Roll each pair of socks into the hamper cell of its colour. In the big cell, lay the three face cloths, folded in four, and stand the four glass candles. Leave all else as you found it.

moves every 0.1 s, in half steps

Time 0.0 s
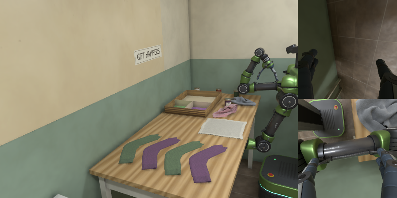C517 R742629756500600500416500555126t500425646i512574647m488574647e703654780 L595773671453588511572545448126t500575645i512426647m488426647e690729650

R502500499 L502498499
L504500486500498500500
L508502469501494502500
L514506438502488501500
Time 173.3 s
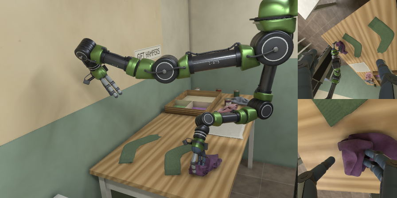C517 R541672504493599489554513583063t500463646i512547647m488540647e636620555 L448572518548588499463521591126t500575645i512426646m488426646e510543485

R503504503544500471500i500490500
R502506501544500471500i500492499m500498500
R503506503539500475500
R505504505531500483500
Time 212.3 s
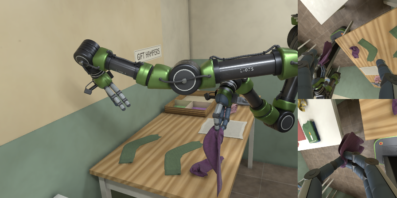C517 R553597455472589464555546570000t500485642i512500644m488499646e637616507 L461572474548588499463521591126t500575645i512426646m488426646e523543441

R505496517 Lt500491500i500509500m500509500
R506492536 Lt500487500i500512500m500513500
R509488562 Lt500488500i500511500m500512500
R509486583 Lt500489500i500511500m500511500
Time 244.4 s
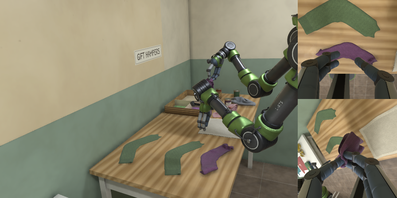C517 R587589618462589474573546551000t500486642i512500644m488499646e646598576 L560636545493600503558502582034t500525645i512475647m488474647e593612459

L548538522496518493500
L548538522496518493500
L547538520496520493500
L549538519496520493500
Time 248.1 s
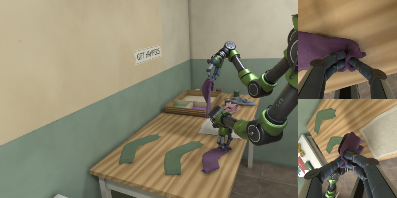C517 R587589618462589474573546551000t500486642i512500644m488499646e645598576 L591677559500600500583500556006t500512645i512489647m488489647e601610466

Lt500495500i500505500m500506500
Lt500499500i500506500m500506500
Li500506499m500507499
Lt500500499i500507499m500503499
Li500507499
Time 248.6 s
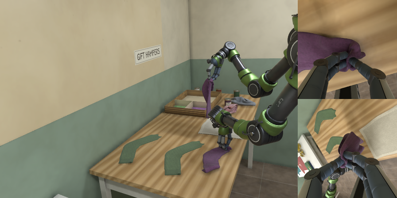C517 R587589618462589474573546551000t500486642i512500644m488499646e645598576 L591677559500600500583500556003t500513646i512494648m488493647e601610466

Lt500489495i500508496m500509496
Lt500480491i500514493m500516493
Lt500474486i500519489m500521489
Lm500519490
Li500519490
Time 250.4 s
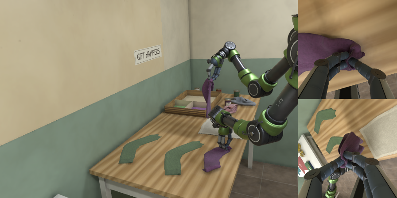C517 R587589618462589474573546551000t500486642i512500644m488499646e645598576 L591677558500600500583500556000t500510645i512495647m488496646e601610466

L478454475501496498500
L472434468503494497500
L467422464503492497500
L466418462503492495500
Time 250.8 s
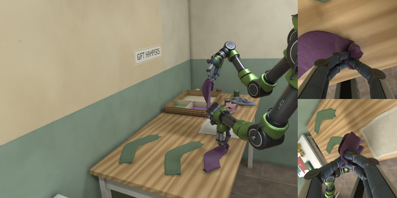C517 R587589618462589474573546551000t500486642i512500644m488499646e645598576 L587668554502600502581498558000t500510644i512495647m488496646e600612461

L464418460503492495500
L464418460503494495500
L463420458503494495500
L461420457503494497500
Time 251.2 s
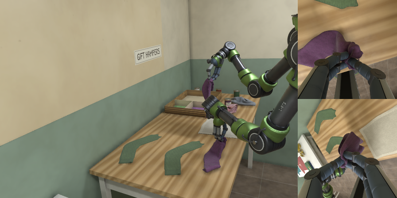C517 R587589618462589474573546551000t500486642i512500644m488499646e646598576 L581655549504600504579494561000t500510644i512495647m488496646e599614457

L460424453505490495500
L457426452507488494500
L457428450506484492500
L455428450508482492500
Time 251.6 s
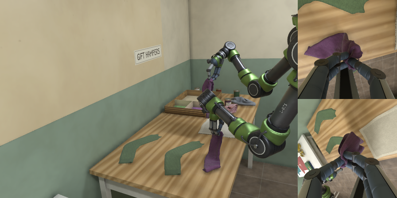C517 R587589618462589474573546551000t500486642i512500644m488499646e646598576 L575644542507599507575490566000t500510644i512495647m488496646e597615453

L454430448508482492500
L454432446508482492500
L454432446509484493500
L454432446509484493500
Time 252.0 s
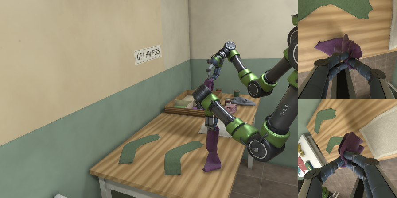C517 R587589618462589474573546551000t500486642i512500644m488499646e646598576 L567633534511599513567483572000t500510644i512495647m488496646e594616449

L456432446510484493500
L453432445508482492500
L453432445508482492500
L453432445508482492500
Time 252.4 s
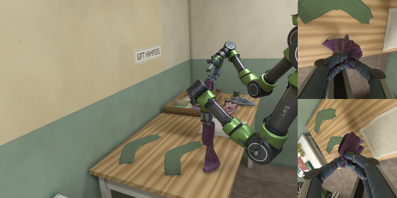C517 R587589618462589474573546551000t500486642i512500644m488499646e646598576 L560622526513597519559477577000t500510644i512495647m488496646e591616446

L453434445510484493500
L453436443510482493500
L452438441509480493500
L454438438509478493500
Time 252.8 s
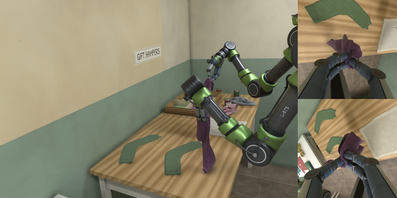C517 R587589618462589474573546551000t500486642i512500644m488499646e646598576 L552612517515595526550470581000t500510644i512495646m488496646e587615444

L453440436507478496500
L451444435508476498500
L451446435508474498500
L450448433508474498500
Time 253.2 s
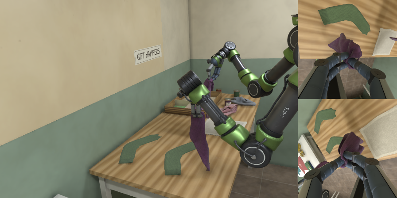C517 R587589618462589474573546551000t500486642i512500644m488499646e646598576 L544602508513594532538465586000t500510644i512495646m488496646e583615441

L452450432508474498500
L451450431508474498500
L451452431508472498500
L449456429508472498500
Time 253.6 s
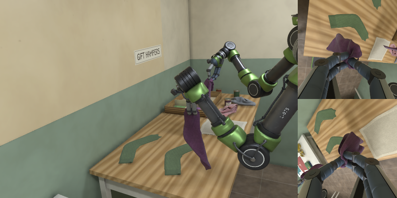C517 R587589618462589474573546551000t500486642i512500644m488499646e646598576 L536594498510592538525461589000t500510644i512495646m488496646e578614437

L448462425506472498500
L447470423505474496500
L447482421502476499500
L447494421500480500500
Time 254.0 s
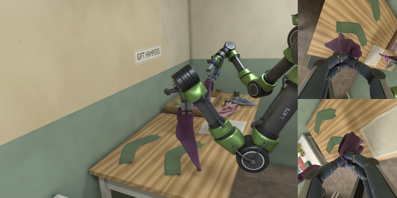C517 R587589618462589474573546551000t500486642i512500644m488499646e646598576 L527589486505591542511458590000t500509644i512496646m488496646e574613432

L448504419498482501500
L448512419498482501500
L448518419498480501500
L451526422498480501500
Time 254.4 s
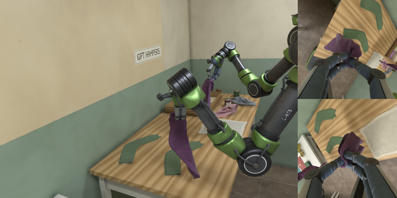C517 R587589618462589474573546551000t500486642i512500644m488499646e646598576 L518591474501591541502459591000t500509644i512496646m488496646e573613427

L461542434492488500500
L471562450484498500500
L485576467477508500500
L494584479475512501500
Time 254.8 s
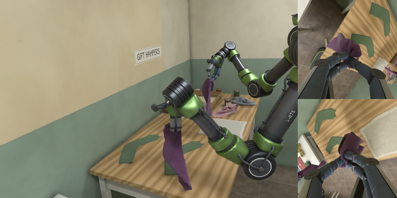C517 R587589618462589474573546551000t500486642i512500644m488499646e646598576 L512599465499594535498465594000t500509644i512496646m488496646e574614424

L501576487477512500500
L502562491484510500500
L503538495489508499500
L501518498494504500500
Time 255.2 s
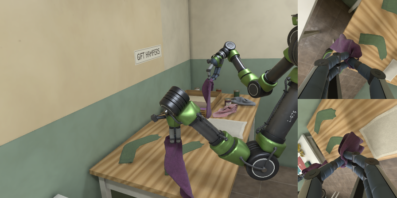C517 R587589618462589474573546551000t500486642i512500644m488499646e646598576 L512610464501597525504475597000t500509644i512496646m488496646e577615425

L501506498
hold
hold
hold
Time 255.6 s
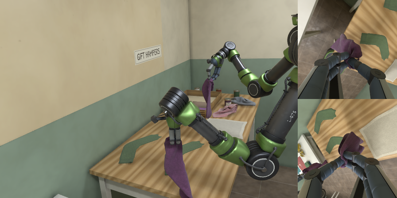C517 R587589618462589474573546551000t500486642i512500644m488499646e646598576 L512611463501597524505476597000t500509644i512496646m488496646e577615425

hold
hold
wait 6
L497498490500498500500
L491496484500496500500
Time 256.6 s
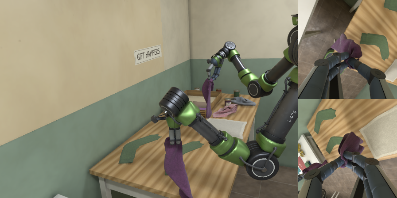C517 R587589618462589474573546551000t500486642i512500644m488499646e646598576 L512611463501597524505476597000t500509644i512496646m488496646e577615425

L482494474500492500500
L476492465500488500500
L472492460500486500500
L472492458500486500500
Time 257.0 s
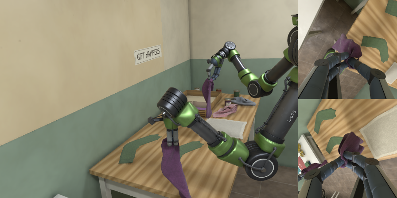C517 R587589618462589474573546551000t500486642i512500644m488499646e646598576 L508610459500597524499476597000t500509644i512496646m488496646e576614424

L475492463501488502500
L481494470501490502500
L488494480
L495496489500496500500
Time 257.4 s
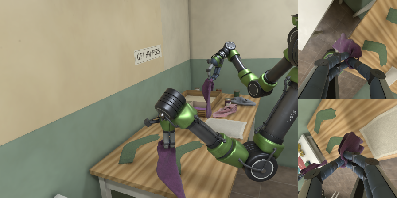C517 R587589618462589474573546551000t500486642i512500644m488499646e646598576 L505609454498597524494476597000t500509644i512496646m488496646e574613422

hold
hold
hold
hold
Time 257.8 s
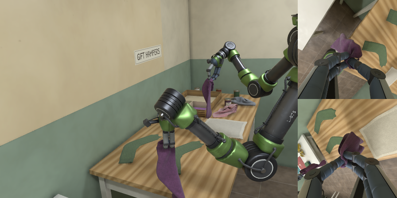C517 R587589618462589474573546551000t500486642i512500644m488499646e646598576 L504609454498597524493476597000t500509644i512496646m488496646e574613422

hold
L502500499
hold
hold
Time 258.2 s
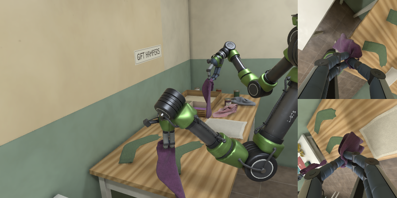C517 R587589618462589474573546551000t500486642i512500644m488499646e646598576 L504609454498597524493476597000t500509644i512496646m488496646e574613422

hold
hold
hold
hold
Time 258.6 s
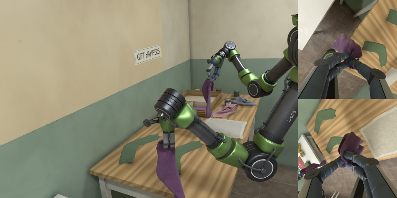C517 R587589618462589474573546551000t500486642i512500644m488499646e646598576 L504609454498597524493476597000t500509644i512496646m488496646e574613422

hold
hold
hold
hold
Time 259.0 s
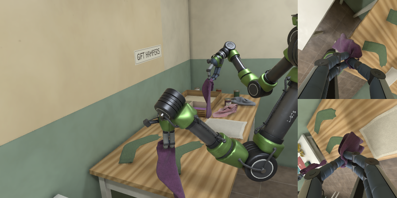C517 R587589618462589474573546551000t500486642i512500644m488499646e646598576 L504609454498597524493476597000t500509644i512496646m488496646e574613422

hold
hold
hold
hold
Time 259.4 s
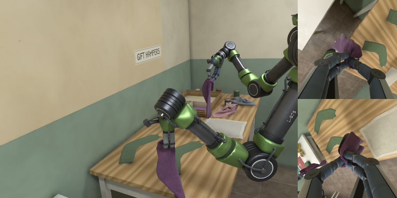C517 R587589618462589474573546551000t500486642i512500644m488499646e646598576 L504609454498597524493476597000t500509644i512496646m488496646e574613422

hold
hold
hold
hold
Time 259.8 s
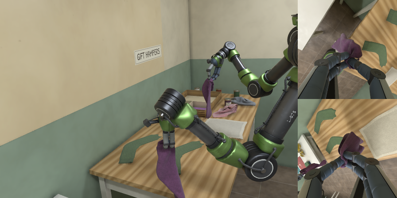C517 R587589618462589474573546551000t500486642i512500644m488499646e646598576 L504609454498597524493476597000t500509644i512496646m488496646e574613422

hold
hold
hold
hold
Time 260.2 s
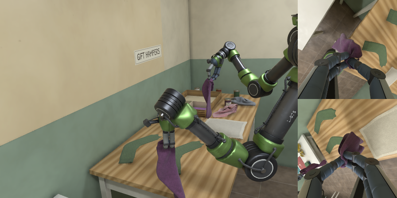C517 R587589618462589474573546551000t500486642i512500644m488499646e646598576 L504609454498597524493476597000t500509644i512496646m488496646e574613422

hold
hold
hold
hold
L507510502500504500500
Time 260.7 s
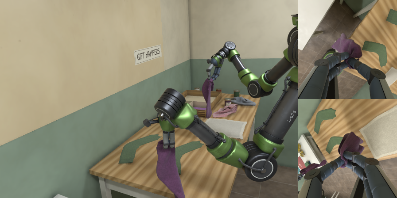C517 R587589618462589474573546551000t500486642i512500644m488499646e646598576 L504609454498597524493476597000t500509644i512496646m488496646e574613422

L512524507500510500500
L520544511502520499500
L525560516502526499500
L528570519502530499500
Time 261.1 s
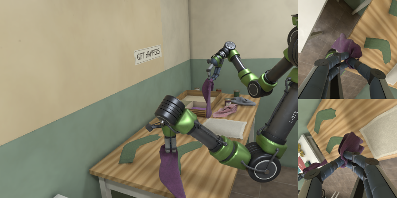C517 R587589618462589474573546551000t500486642i512500644m488499646e646598576 L507616456501597524503476597000t500509644i512496646m488496646e577615422

L531574520502532499500
L531574522502532499500
L531574522502532499500
L532574524502534499500
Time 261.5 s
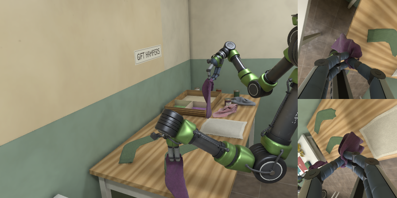C517 R587589618462589474573546551000t500486642i512500644m488499646e646598576 L512628460506597525520475595000t500509644i512495646m488496646e582617423

L533576528501532502500
L530566527501528502500
L522544519
hold
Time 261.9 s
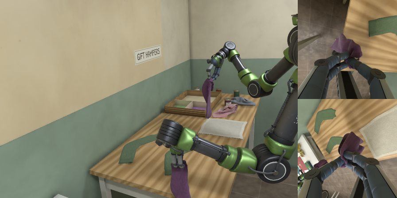C517 R587589618462589474573546551000t500486642i512500644m488499646e646598576 L516638464508597524533475591000t500509644i512495646m488496646e586618424

hold
hold
hold
hold
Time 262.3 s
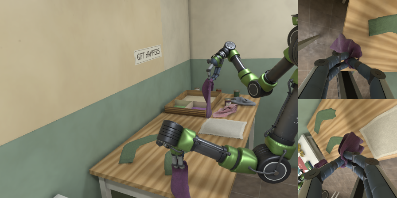C517 R587589618462589474573546551000t500486642i512500644m488499646e646598576 L516639464509597524534475591000t500509644i512495646m488496646e586618424

hold
hold
hold
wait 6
L508508506498504501500
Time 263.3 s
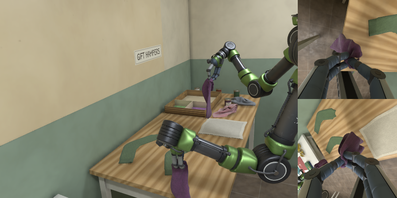C517 R587589618462589474573546551000t500486642i512500644m488499646e646598576 L516638464509597524534475591000t500509644i512495646m488496646e586618424

L514518515498508501500
L525534528498514501500
L533546536496518501500
L539554541497522503500
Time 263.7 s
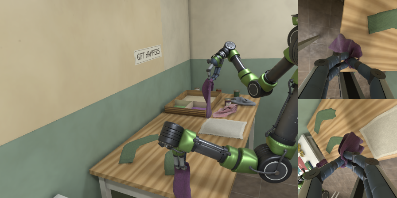C517 R587589618462589474573546551000t500486642i512500644m488499646e646598576 L519643468510597522539476589000t500509644i512495646m488496646e588619425

L540556545497522503500
L542556546497522503500
L541554549496522501500
L542550553495524504500
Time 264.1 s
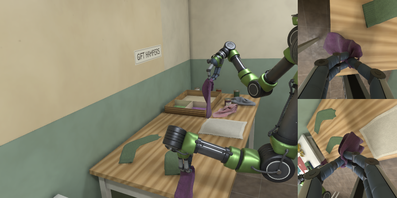C517 R587589618462589474573546551000t500486642i512500644m488499646e646598576 L526652475511598518550479584000t500509644i512495646m488497646e592620427

L543544557495524504500
L544536562493524506500
L544528567492522508500
L542522569490522509500
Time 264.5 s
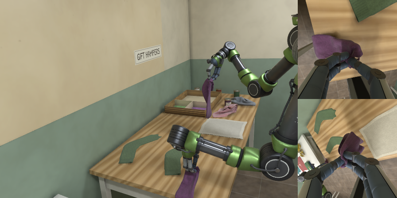C517 R587589618462589474573546551000t500486642i512500644m488499646e646598576 L533659485510599513561484577000t500509644i512495646m488497646e594620429

L543520571490522509500
L543516573490522509500
L543514573490520509500
L543510573492516508500
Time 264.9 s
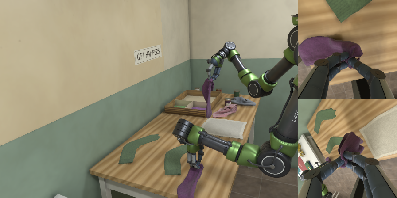C517 R587589618462589474573546551000t500486642i512500644m488499646e646598576 L539662496506600506571492570000t500509644i512495647m488497646e595619433

L541508574493512506500
L539506574495510505500
L539504574497508505500
L541504574497506505500
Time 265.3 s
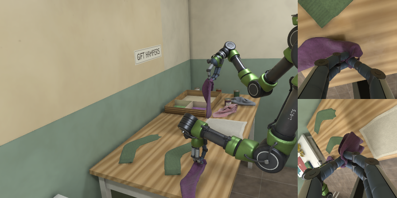C517 R587589618462589474573546551000t500486642i512500644m488499646e646598576 L546663508503600502575497566000t500509644i512495647m488497646e595619438

L539502574497506505500
L534502563497506505500
L529502550
L519500530
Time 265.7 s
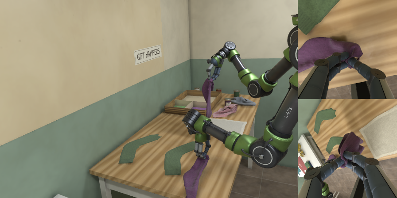C517 R587589618462589474573546551000t500486642i512500644m488499646e646598576 L551664519500600500577500563000t500509644i512495647m488497646e594617443

hold
hold
hold
hold
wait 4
